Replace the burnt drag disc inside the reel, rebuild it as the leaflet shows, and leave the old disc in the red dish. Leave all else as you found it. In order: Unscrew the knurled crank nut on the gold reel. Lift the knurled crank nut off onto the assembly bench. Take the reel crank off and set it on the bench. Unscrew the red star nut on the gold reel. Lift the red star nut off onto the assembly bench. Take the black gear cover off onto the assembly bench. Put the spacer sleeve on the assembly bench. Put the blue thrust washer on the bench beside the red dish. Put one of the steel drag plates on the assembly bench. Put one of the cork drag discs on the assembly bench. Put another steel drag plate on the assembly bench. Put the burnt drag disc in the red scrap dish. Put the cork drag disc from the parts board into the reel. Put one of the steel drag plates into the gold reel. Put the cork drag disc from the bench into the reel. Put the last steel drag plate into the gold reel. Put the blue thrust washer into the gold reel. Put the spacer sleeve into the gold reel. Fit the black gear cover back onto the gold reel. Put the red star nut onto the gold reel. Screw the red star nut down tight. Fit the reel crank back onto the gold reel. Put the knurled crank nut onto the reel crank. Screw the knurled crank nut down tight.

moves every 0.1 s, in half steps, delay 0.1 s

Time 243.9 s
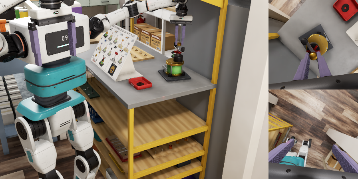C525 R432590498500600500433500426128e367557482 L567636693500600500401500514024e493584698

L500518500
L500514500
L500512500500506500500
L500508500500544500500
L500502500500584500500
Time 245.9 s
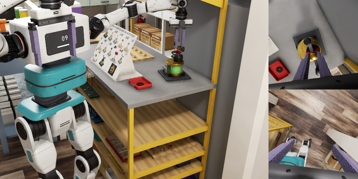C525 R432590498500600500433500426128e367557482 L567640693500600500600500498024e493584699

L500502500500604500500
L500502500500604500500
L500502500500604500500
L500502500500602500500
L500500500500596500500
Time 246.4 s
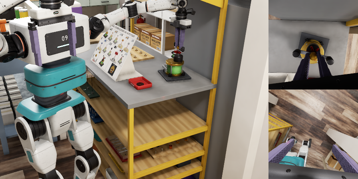C525 R432590498500600500433500426128e367557482 L567640693500600500552500415024e493584699

L500498500500560500500
L498494500e500508502
L498492500500502500500e504506500
hold
hold
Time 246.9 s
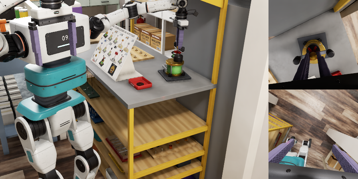C525 R432590498500600500433500426128e367557482 L567640693500600500519500402024e493585699

hold
L498494500500500500514
L498494500500500500512
hold
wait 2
L500500500
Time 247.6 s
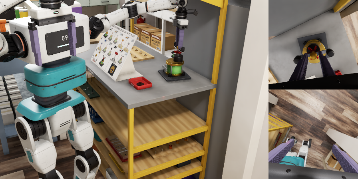C525 R432590498500600500433500426128e367557482 L567639693500600500519500402036e493585699

L502502500500492500500
L500502500500454500500
L498502500500412500500
L500502500500394500500
L500500500500392500500
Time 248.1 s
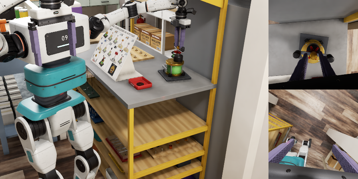C525 R432590498500600500433500426128e367557482 L567639693500600500560500420036e493585699

L500500500500392500500
L500500500500392500500e502506500
L500500500500392500500
L500502498500392500500
L500502498500392500500
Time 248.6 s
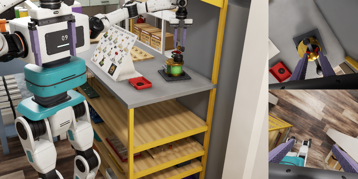C525 R432590498500600500433500426128e367557482 L567639693500600500599500512036e493585699

L500500500500392500500
L500500500500392500500
L500500500500392500500
L502500500500392498500
L502500500500392498500e498502502
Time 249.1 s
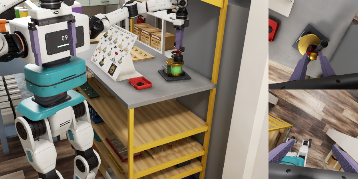C525 R432590498500600500433500426128e367557481 L567639693499600500539500592036e493584698

L500500500500392500500
L500500500500390500500
L500502500500392500500
L500500500500392500500
L500500500500392500500
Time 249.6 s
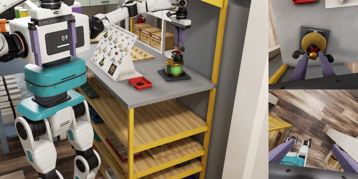C525 R432590498500600500433500426128e367557482 L567640693500600500440500580036e493584698

L500500500500392500500e502502500
L500500502500392500500
L500502500500392500500
L498502500500392500500
L500500500500398500500
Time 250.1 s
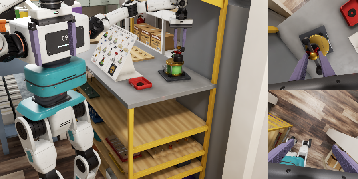C525 R432590498500600500433500426128e367557482 L567640693500600500402500478036e493583699

L500498502500438500500
L500500500500480500500
hold
L500500500500500500464
hold
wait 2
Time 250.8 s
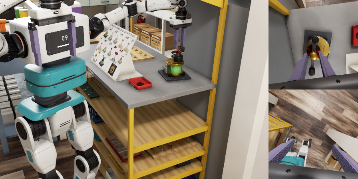C525 R432590498500600500433500426128e367557482 L567640694501600500413500451036e492583699

hold
hold
L500500500500508500500
L502500500500548500500
L502502500500588500500e502510500
